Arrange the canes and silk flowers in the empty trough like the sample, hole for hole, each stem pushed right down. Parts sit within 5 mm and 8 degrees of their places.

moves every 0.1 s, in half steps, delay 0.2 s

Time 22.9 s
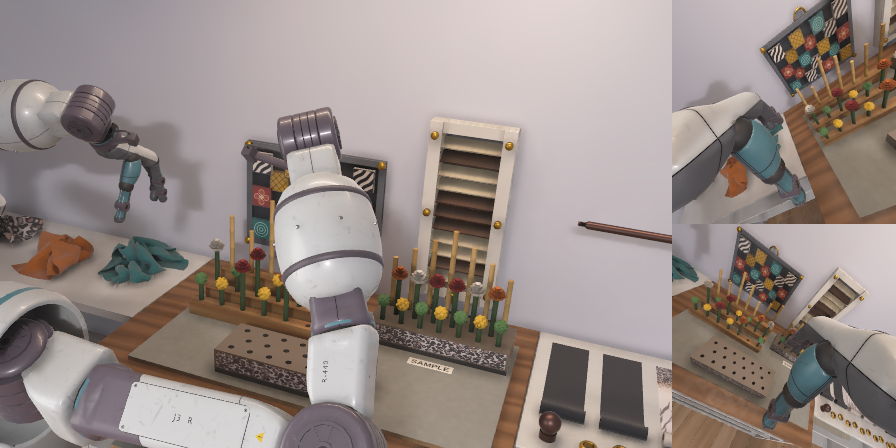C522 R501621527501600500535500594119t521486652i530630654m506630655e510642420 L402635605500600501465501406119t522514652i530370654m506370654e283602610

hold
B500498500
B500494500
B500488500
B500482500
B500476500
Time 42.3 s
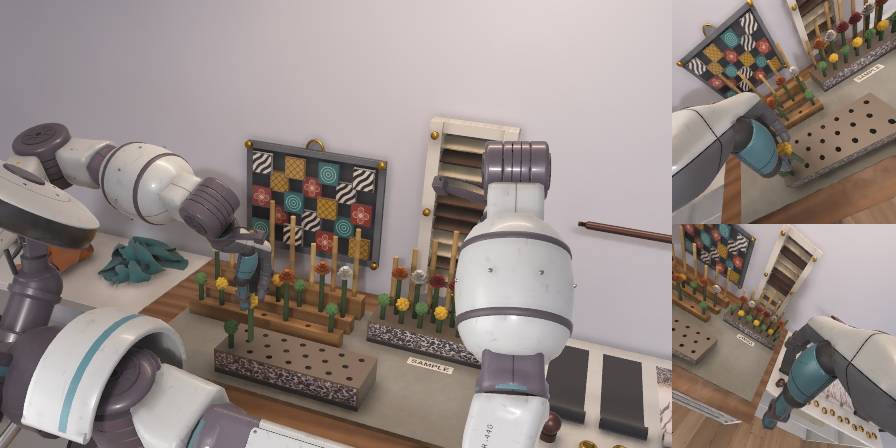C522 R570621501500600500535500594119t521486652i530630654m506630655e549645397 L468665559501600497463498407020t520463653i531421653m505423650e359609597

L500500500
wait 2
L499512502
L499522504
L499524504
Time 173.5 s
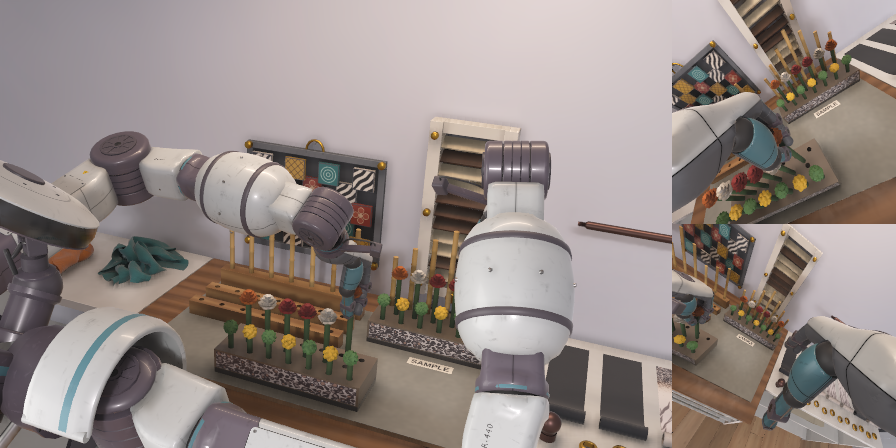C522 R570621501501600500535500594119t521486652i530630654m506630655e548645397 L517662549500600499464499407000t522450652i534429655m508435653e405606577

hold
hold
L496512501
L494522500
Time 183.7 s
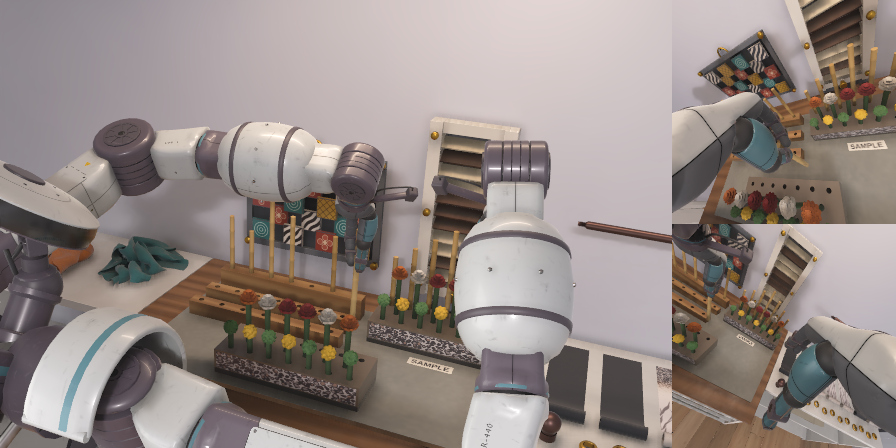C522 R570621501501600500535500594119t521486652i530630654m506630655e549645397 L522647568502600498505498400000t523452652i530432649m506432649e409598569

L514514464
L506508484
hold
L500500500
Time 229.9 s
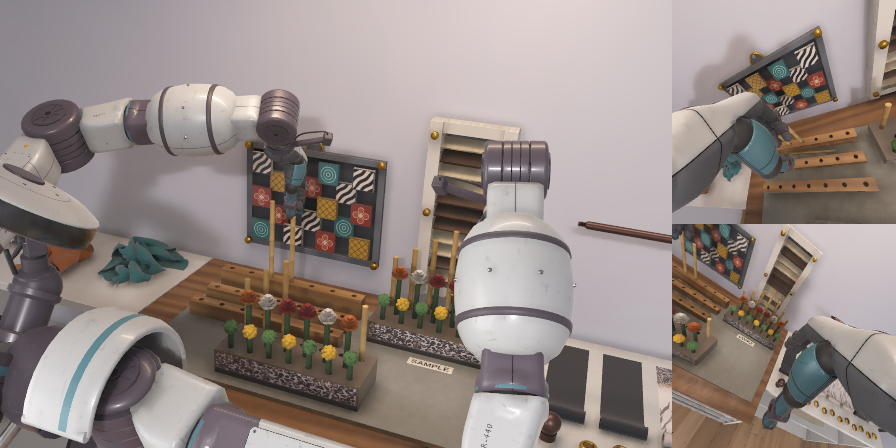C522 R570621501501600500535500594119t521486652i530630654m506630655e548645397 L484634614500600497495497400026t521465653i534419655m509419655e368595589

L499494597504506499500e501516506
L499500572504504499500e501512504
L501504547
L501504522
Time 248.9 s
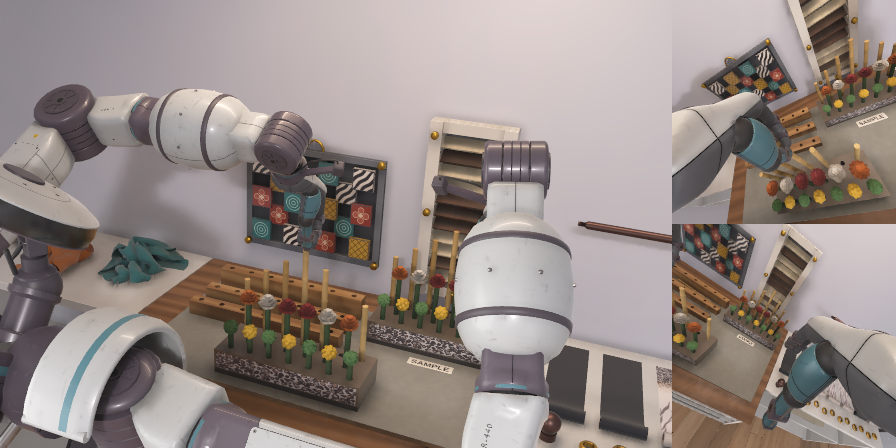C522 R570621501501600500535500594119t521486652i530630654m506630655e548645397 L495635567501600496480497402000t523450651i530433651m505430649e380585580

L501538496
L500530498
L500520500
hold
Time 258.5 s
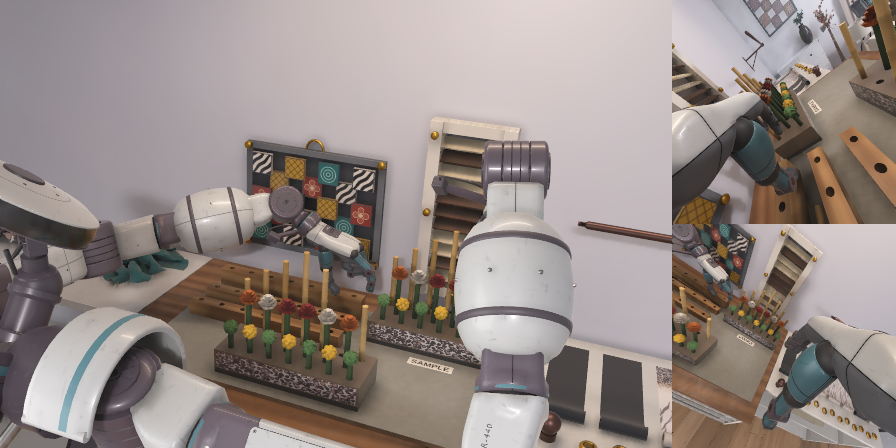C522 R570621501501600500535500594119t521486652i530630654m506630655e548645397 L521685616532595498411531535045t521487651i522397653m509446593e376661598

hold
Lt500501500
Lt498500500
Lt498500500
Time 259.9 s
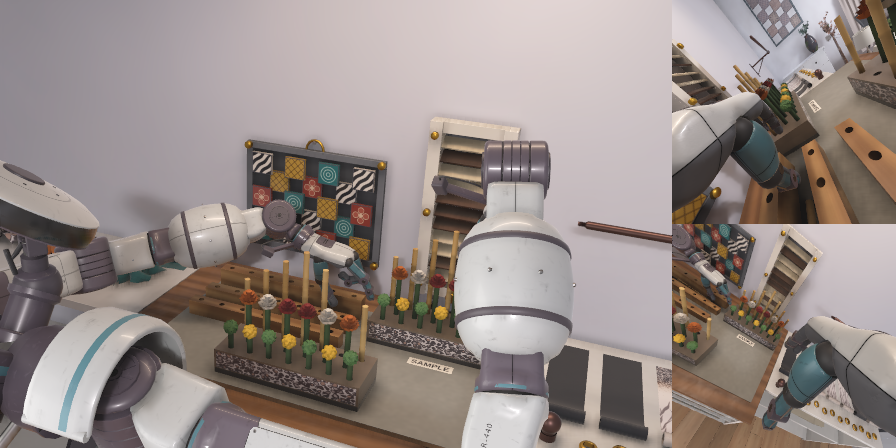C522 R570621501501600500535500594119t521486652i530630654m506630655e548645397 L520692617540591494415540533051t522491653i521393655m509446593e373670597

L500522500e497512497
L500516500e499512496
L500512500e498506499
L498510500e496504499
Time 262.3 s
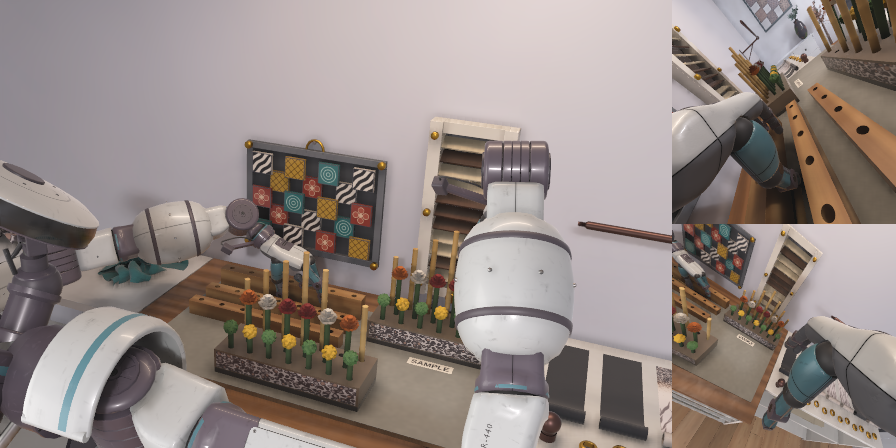C522 R570621501500600500535500594119t521486652i530630654m506630655e548645397 L491701630530595498411529535051t521492653i521393655m509446593e351671601

L457502517e464500503
L465502515
L482502509
hold
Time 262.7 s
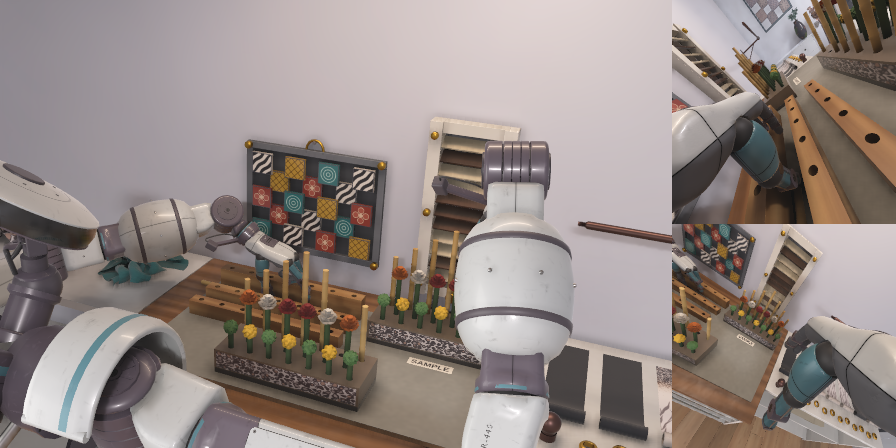C522 R570621501500600500535500594119t521486652i530630654m506630655e548645397 L482701633530595498411529535051t521491653i521393655m509446593e343672601

hold
L502502500
L498502500
L491502504
L480502509t500503500
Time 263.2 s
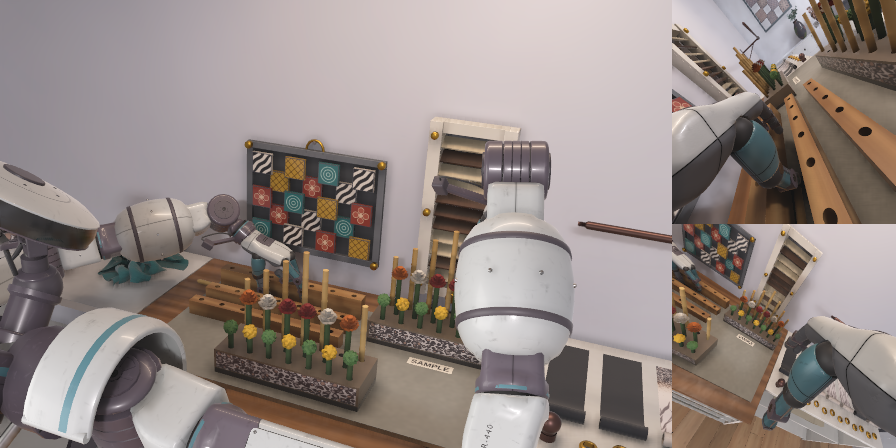C522 R570621501501600500535500594119t521486652i530630654m506630655e549645397 L480701634530595498411529535051t521491653i521393655m509446593e341671601

L470502514
L463502517
L457502519
L457502517e465498499
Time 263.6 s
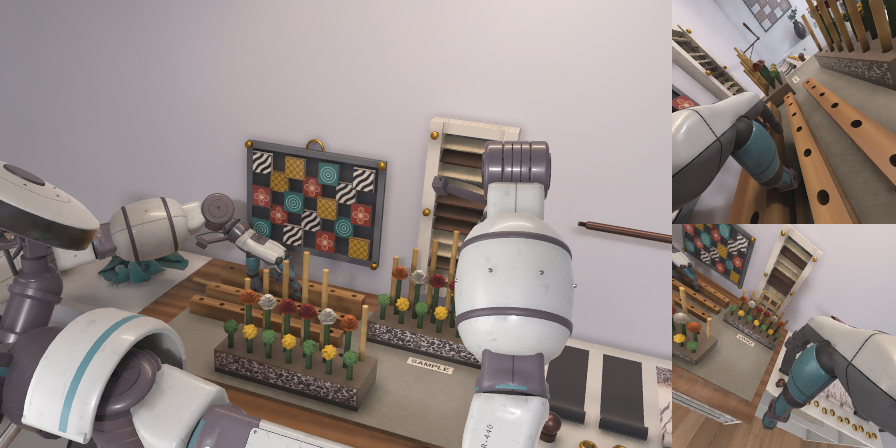C522 R570621501500600500535500594119t521486652i530630654m506630655e549645397 L475701636530595498411529535051t521491653i521393655m509446593e339672601

L455502517
L455502519
L455502519
L457502519
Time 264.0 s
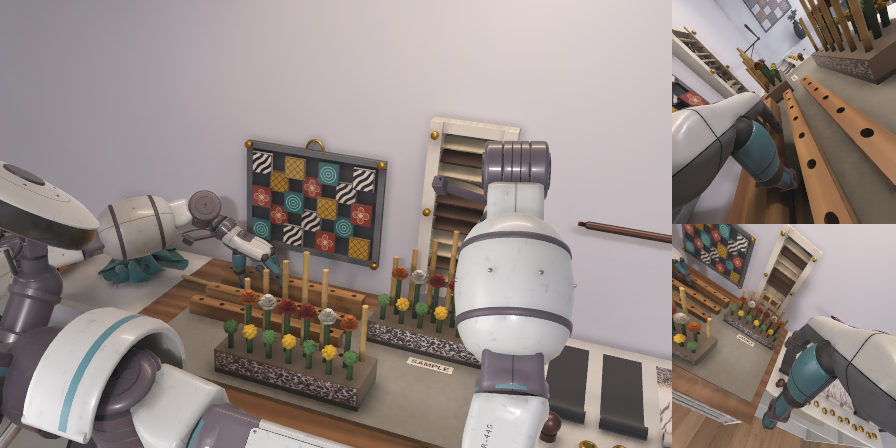C522 R570621501500600500535500594119t521486652i530630654m506630655e548645397 L466701640530595498411529535051t521491653i521393655m509446593e332672601

L459504516
L463504515e472498497
L470502512
L476502510t500505499
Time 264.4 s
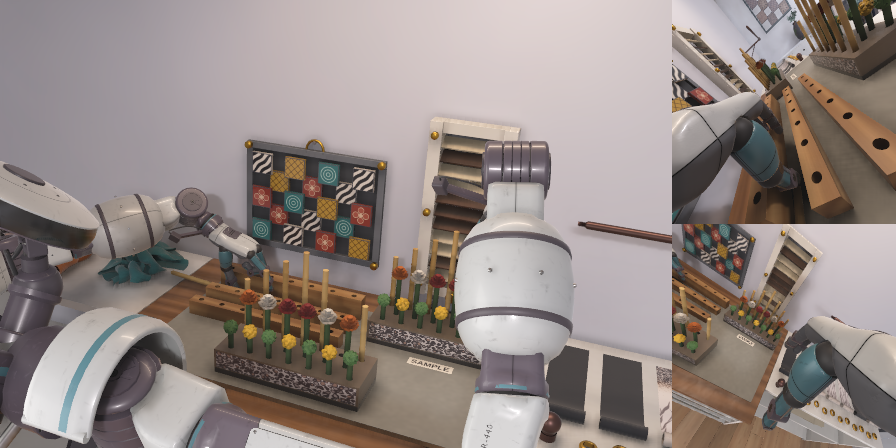C522 R570621501500600500535500594119t521486652i530630654m506630655e549645397 L458701643530595498411529535050t521490653i521393655m509446593e326673600

L484502508
L489502507t500505499
L495498503
L498490500t500504500
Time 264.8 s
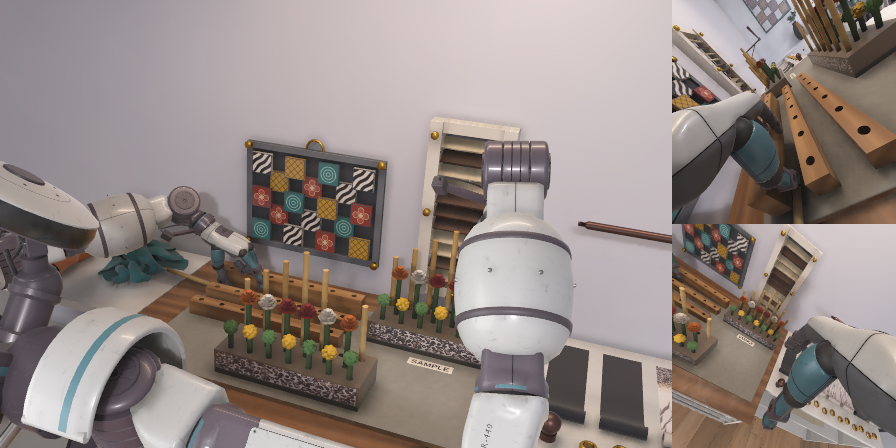C522 R570621501501600500535500594119t521486652i530630654m506630655e548645397 L453701645530595498411529535051t521491653i521393655m509446593e322673600

L504480499
L507466496t500498501
L509452494t500497501
L507438494e504466507
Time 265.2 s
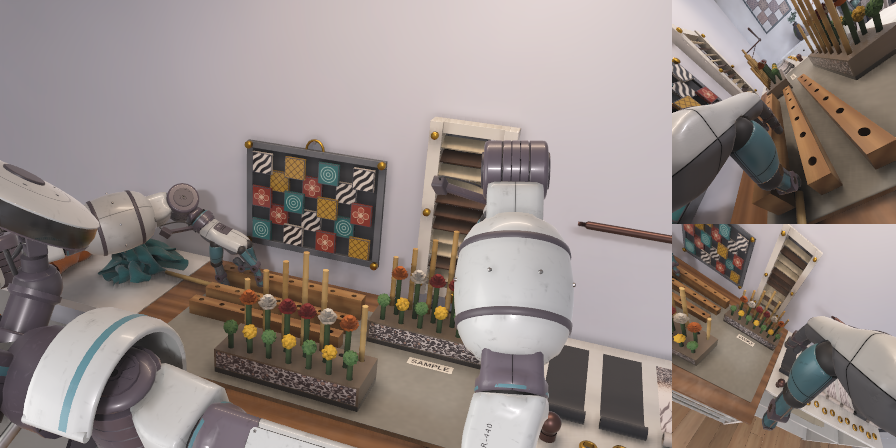C522 R570621501501600500535500594119t521486652i530630654m506630655e548645397 L453698645530595498411529535055t521495653i521393655m509446593e322672600

L503430495t500498500e502460508
L500434498e501464506
L500448498
L500468498
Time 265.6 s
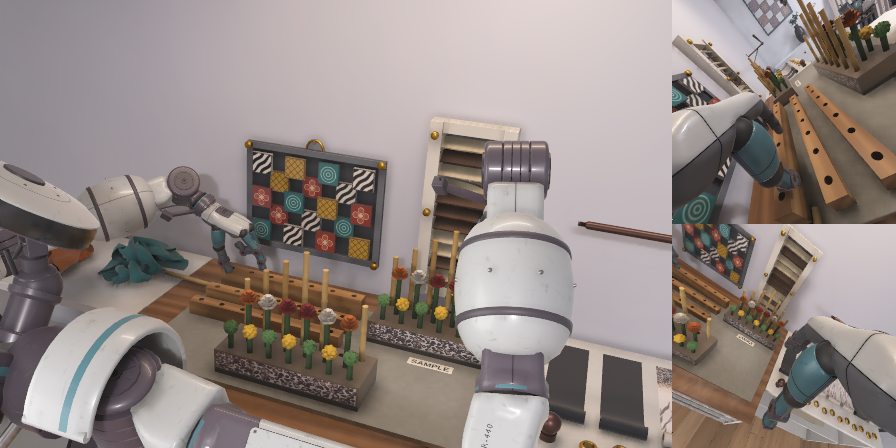C522 R570621501501600500535500594119t521486652i530630654m506630655e549645397 L454686644530595498411529535051t521492653i521393655m509446593e322666601

L500486500
L500496500
hold
hold
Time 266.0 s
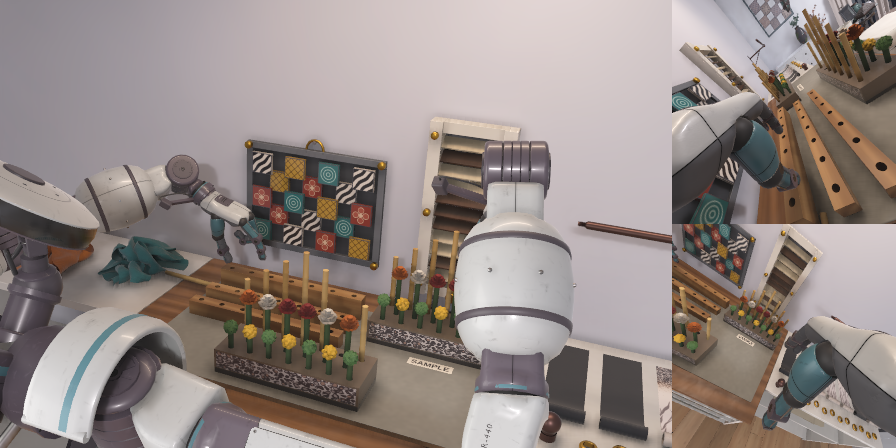C522 R570621501501600500535500594119t521486652i530630654m506630655e548645397 L454680644530595498411529535051t521491653i521393655m509446593e323662602

L493500504498494500500t500497500i500502500
L485502506496486501500t500495497i500505496
L476504510495476503500t501492490i501509490
L470504514493468504500t503489483i502509485
L470504514491464504500t503491483i503509484e451484492
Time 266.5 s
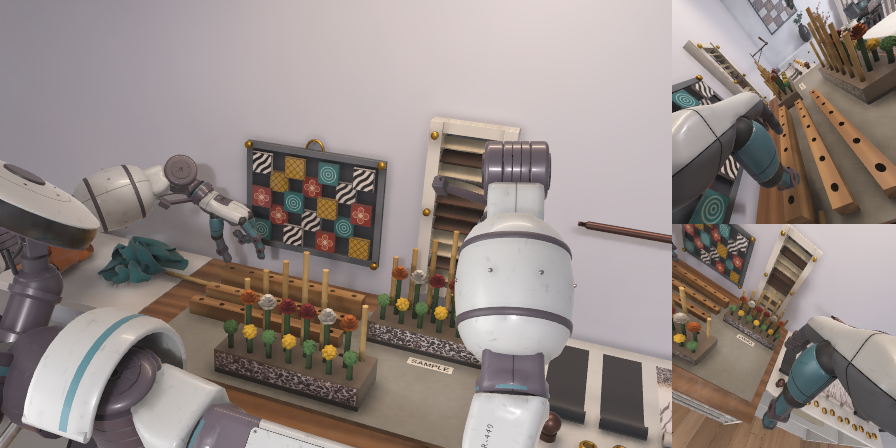C522 R570621501500600500535500594119t521486652i530630654m506630655e548645397 L453680644530595498409529531047t521488653i521396654m509446593e321662601

L470506514489464505500t501493489i502509490e452482491
L474508513489464505500t500493496i502509496e457478492
L476508512491464504500t500491499e461484491
L476508512491464506500t500491500i501505500e463480491
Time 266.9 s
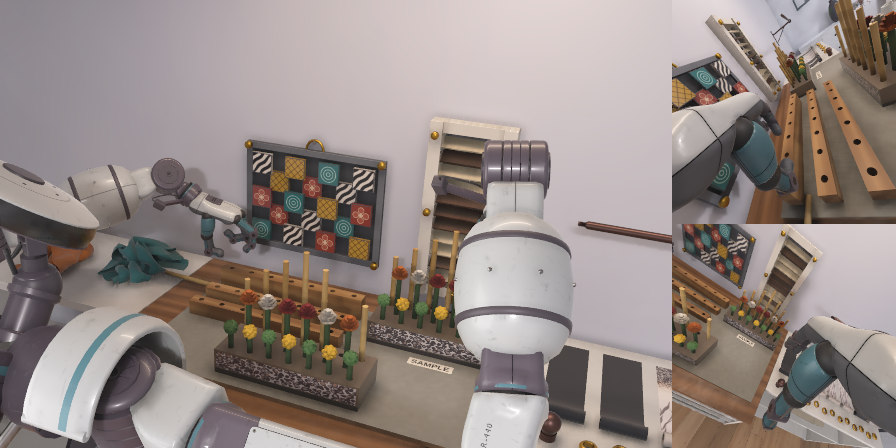C522 R570621501501600500535500594119t521486652i530630654m506630655e548645397 L447681647527596498404527507028t524476634i525409636m509446593e311660600

L478508510491462506500i500505500
L478510512491462506500t500499500
L480510511491464504500i500503500
L478512512491464504500t500499500
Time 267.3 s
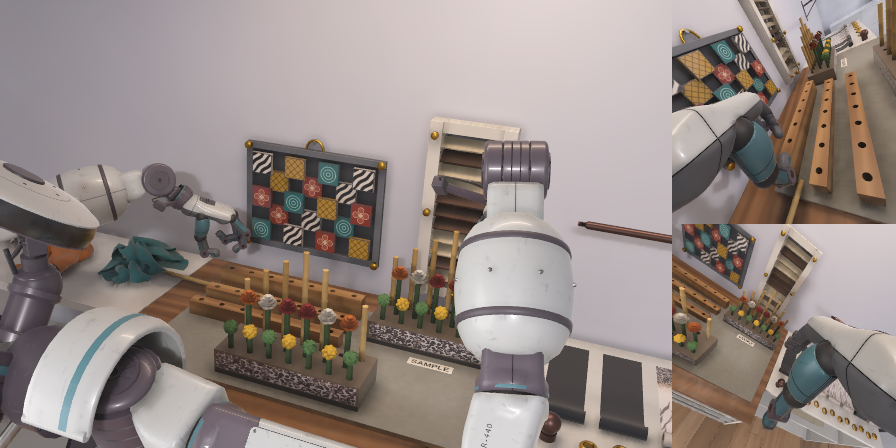C522 R570621501500600500535500594119t521486652i530630654m506630655e548645397 L442683649523597498405522479014t524466634i526417635m509446593e304656598

L480512511491464506500t500502500
L480510511491462506500t500498499i500503499m500500498e487476497
L480512511491462506500t500499500i500499500m499500500e491478498
L480516511491464506500t500499500i500501500e489484497
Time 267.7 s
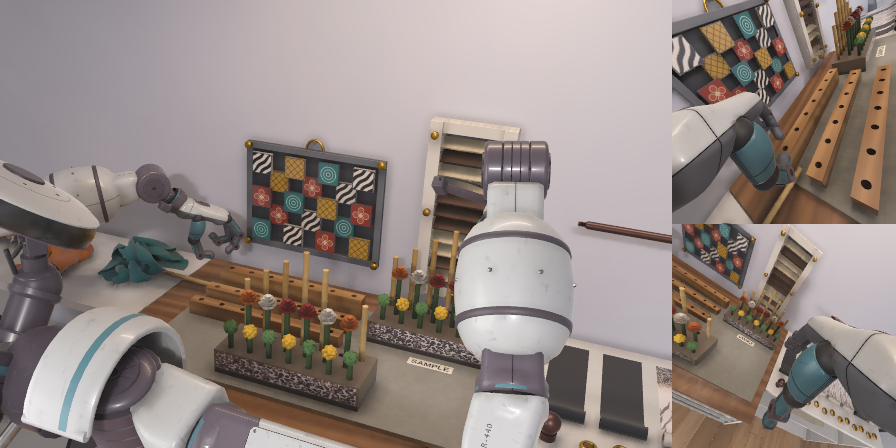C522 R570621501501600500535500594119t521486652i530630654m506630655e548645397 L437685652520598497413517454013t524466634i526419635m509446593e300653597

L481516513489464505500t500499500i500499500e496488499
L481520513489462505500
L482520511491464506500t500499500
L484524508491468506500
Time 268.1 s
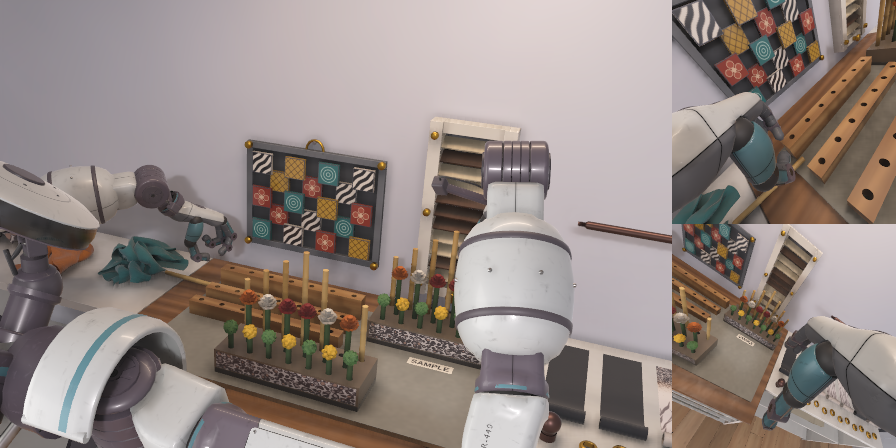C522 R570621501501600500535500594119t521486652i530630654m506630655e549645397 L433688654518598495427510432011t524465633i526420635m508446593e298649596

L487524507493470506500
L493522506495478505500
L497516503497486503500
L498510500
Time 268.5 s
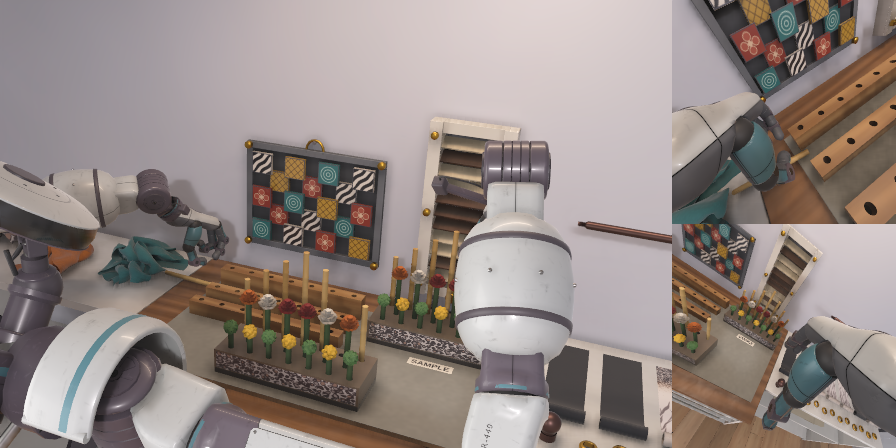C522 R570621501501600500535500594119t521486652i530630654m506630655e549645397 L429693656516598492446502416011t524464633i526420635m508446593e298649596

hold
hold
hold
L500514502500502500500
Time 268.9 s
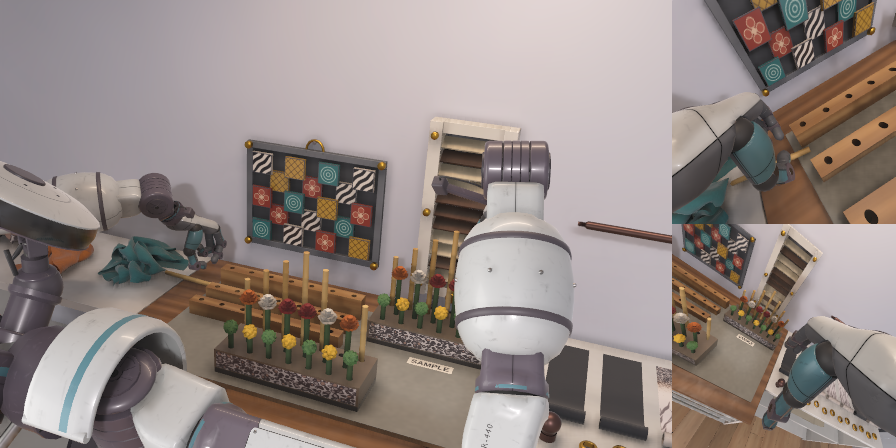C522 R570621501501600500535500594119t521486652i530630654m506630655e549645397 L429695656515598492451500413011t524464633i526420635m508446593e299649597

L500528506500504500500
L500540506500506500500e502514500
L499544504e502512500
L500544500
L500544498
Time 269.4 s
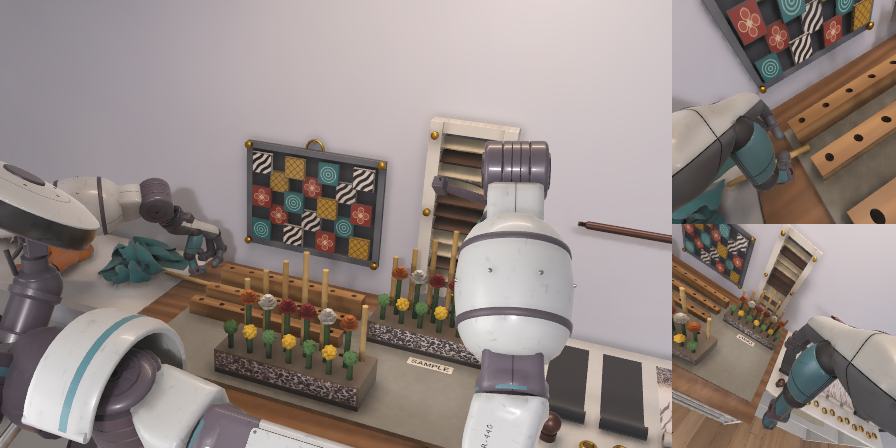C522 R570621501501600500535500594119t521486652i530630654m506630655e548645397 L429700657515599491449500414011t524464633i526420635m508446593e299651597

L500538500
L500530500
L500516500
hold
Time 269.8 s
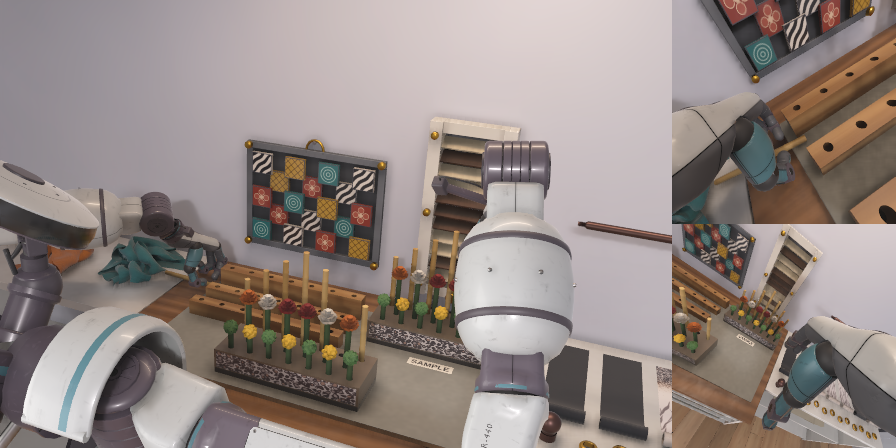C522 R570621501501600500535500594119t521486652i530630654m506630655e548645397 L429709657515598492448500414011t524464633i526420635m508446593e299656596

hold
hold
Lt500497500i500503501
Lt500496500i500504501
Lt500496500i500505500
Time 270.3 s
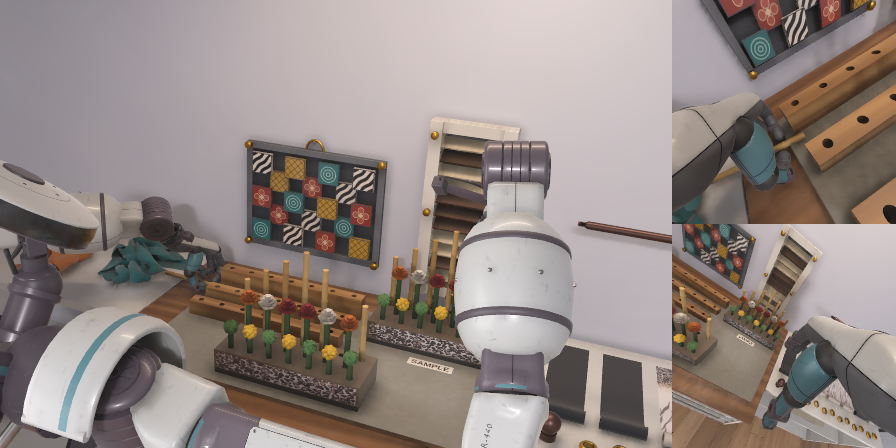C522 R570621501501600500535500594119t521486652i530630654m506630655e548645397 L429710657515598492448501414011t524464633i526420635m508446593e299656596

Li501506500
Lt500498500i501506500
Lt500497500i501505500
Lt500497500i501506500
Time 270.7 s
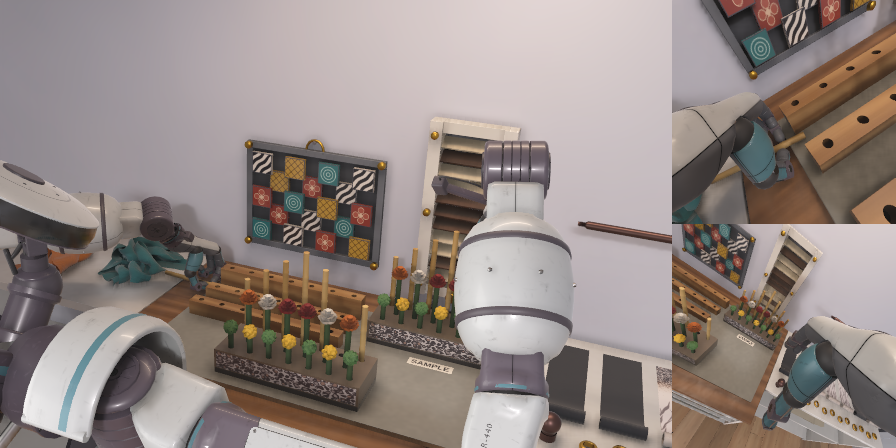C522 R570621501501600500535500594119t521486652i530630654m506630655e548645397 L429710657515598492448501414003t524460633i527426636m508446593e299656596

Lt500496500i501506500
Lt500500499i500502499m501500499
Lt500497498i500502497m501500497
L500496500m500501496
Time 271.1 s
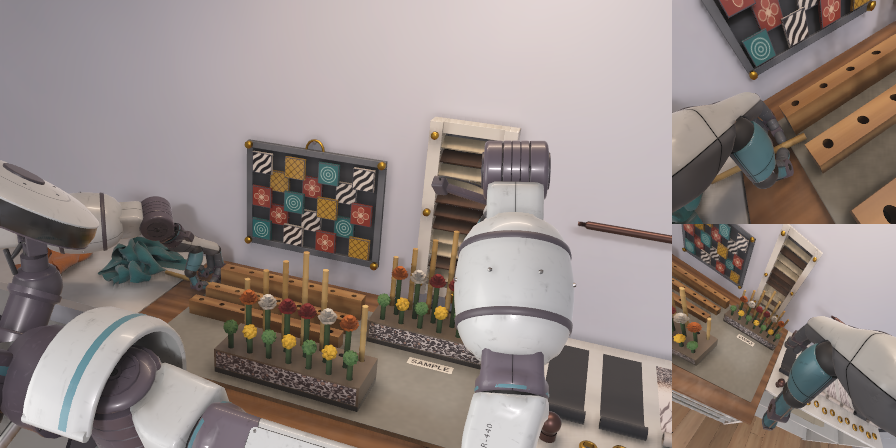C522 R570621501501600500535500594119t521486652i530630654m506630655e548645397 L429710657515598492448501414000t524458634i528431637m508446593e299656596

L498486500t501495498i501504498m500500496
L497470503m500500496
L493454504m500500496e496474501
L487440507i500504499m500500496
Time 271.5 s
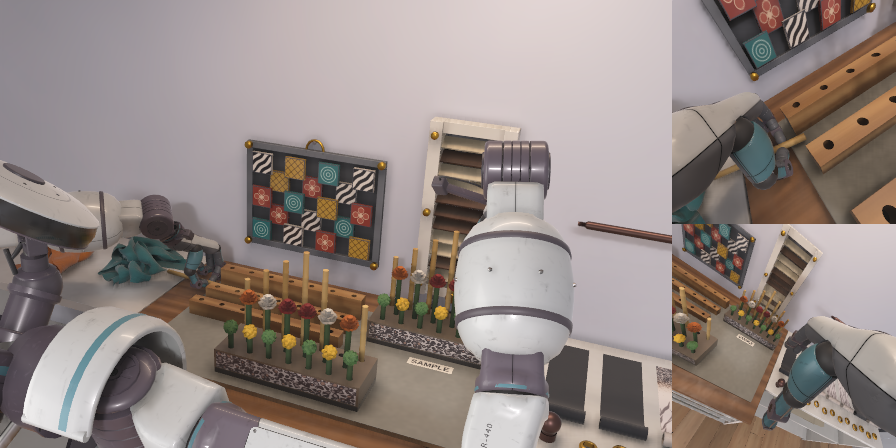C522 R570621501501600500535500594119t521486652i530630654m506630655e548645397 L429709657515598492448501414000t524458633i528431635m509446588e299656596

L480430511
L473428517m500500497
L468430520
L463436524m500499497e484470494
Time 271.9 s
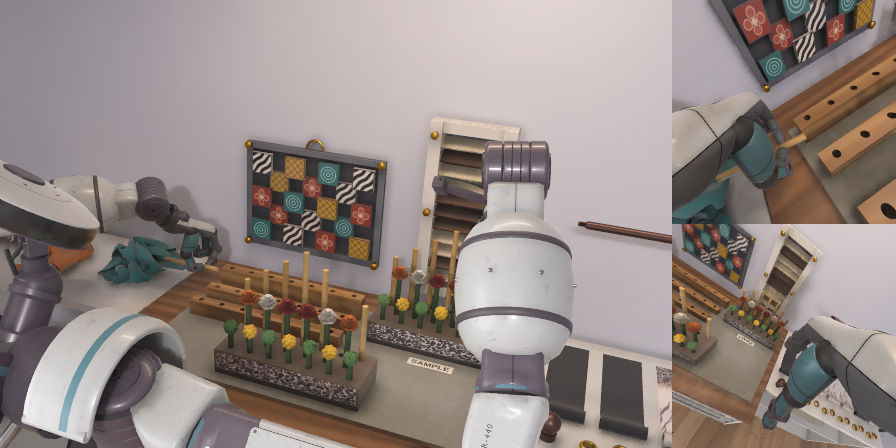C522 R570621501500600500535500594119t521486652i530630654m506630655e548645397 L426696659515598492448501414000t524458633i527431636m509446584e297651596

L457438527e484468494
L454442530
L450450531
L444454532
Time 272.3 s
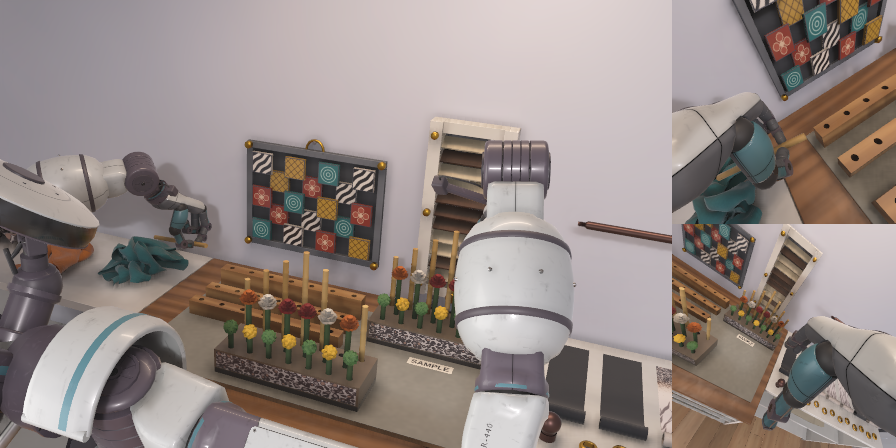C522 R570621501501600500535500594119t521486652i530630654m506630655e548645397 L418683664515598492448501414000t524458633i527431636m509445581e294645595

L443458535
L441460535e479486491
L441464535e476484487
L448472531
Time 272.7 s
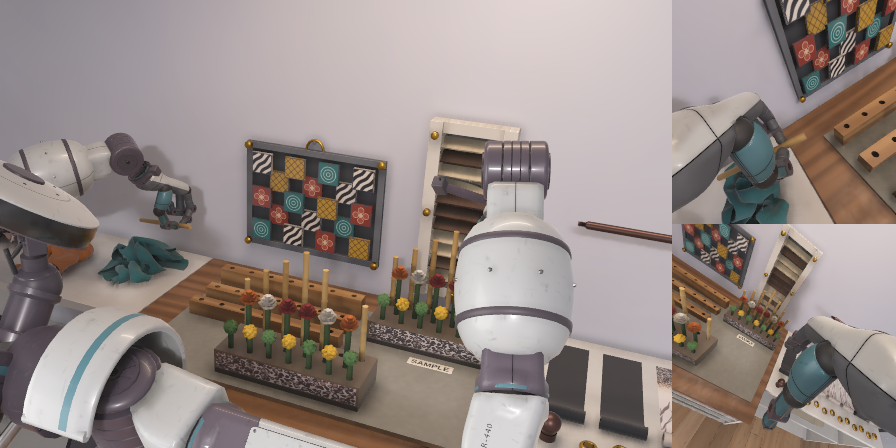C522 R570621501501600500535500594119t521486652i530630654m506630655e548645397 L406674671515598491448501414000t524458633i527431636m509445581e289642592

L459478527
L473490517
L487494507
hold
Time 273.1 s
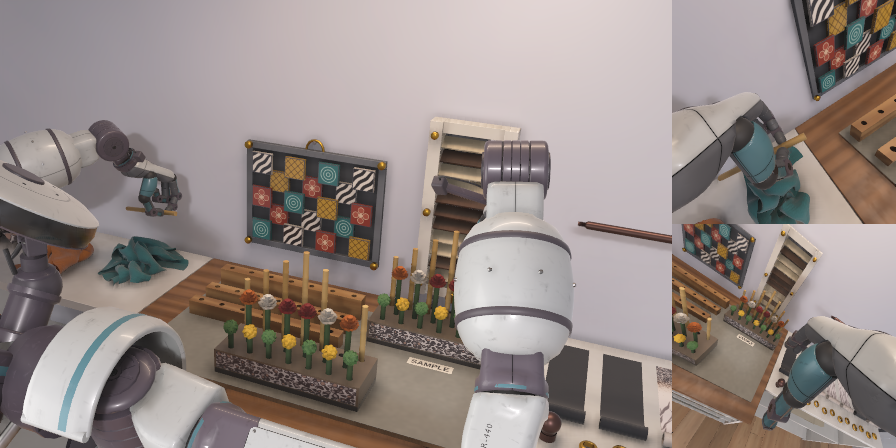C522 R570621501501600500535500594119t521486652i530630654m506630655e548645397 L396668676515598491448500414000t524458633i527431636m509445581e286640591

hold
L502500500
hold
hold
L505490497499498494500
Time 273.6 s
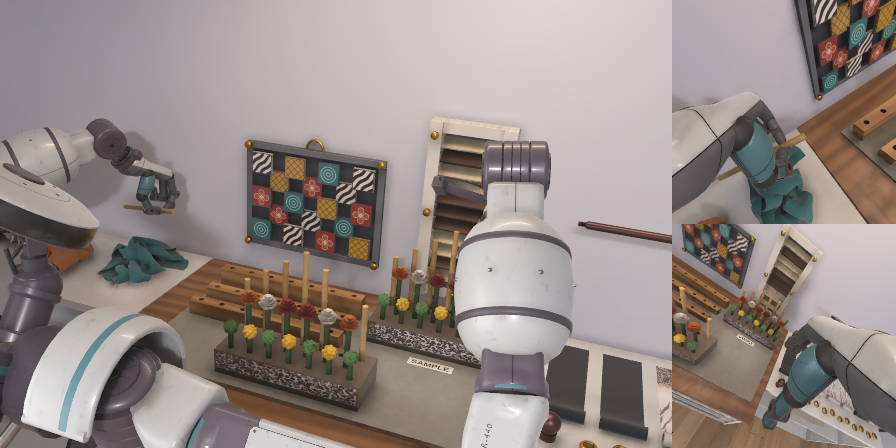C522 R570621501501600500535500594119t521486652i530630654m506630655e548645397 L396668677515598491448500414000t524458633i527431636m509445581e285640590

L511480493497496488500
L518472489493492481500
L523472486492490477500
L523472484491490473500
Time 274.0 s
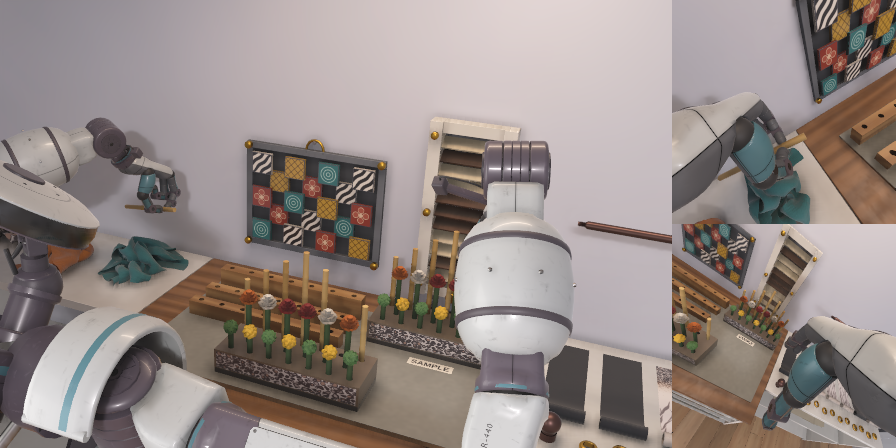C522 R570621501501600500535500594119t521486652i530630654m506630655e548645397 L397666676519598491450502414000t524458633i527431636m509445581e285640590

L523476486491490473500e486508493
L522478488491490471500e484508492
L522480488491490471500
L522482488491490471500
